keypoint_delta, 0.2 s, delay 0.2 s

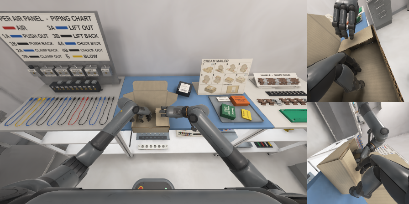R 94 561 388, -18 82 54, -98 -21 -1, 51, tips 17 13 124, 27 80 124, 6 81 124, -16 81 121. L -58 636 391, -2 100 -5, -91 -4 -42, 27, tips 17 -25 124, 25 -68 125, 6 -68 125, -15 -69 121. Base. Head 0 49. Camera 1516, 0 75 66, 100 0 0

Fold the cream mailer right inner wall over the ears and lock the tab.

R482538497523488508534508508t500504500i500499500m500496500r500496500 L500515502488498490503502496t500500500i500500499m500485505r500500500 B500500500 E500500
